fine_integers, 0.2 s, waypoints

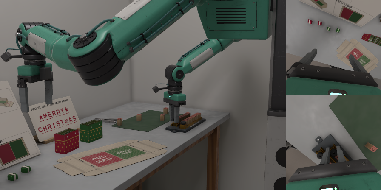R 358 -374 42, 0 0 -100, 77 -63 0, 23. L 593 303 234, 0 0 -100, 0 -100 0, 110. Base. Camera -117 1284 486, 35 -92 -19, -94 -35 -1
35810,-37381,4162,28351,13455,27,2265,59307,30318,23437,-31416,0,29,11000,0,0,0

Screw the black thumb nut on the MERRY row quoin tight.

35896,-37406,4180,28755,12586,13,3765,59315,30323,23414,-31417,0,15,11000,4,-3,4
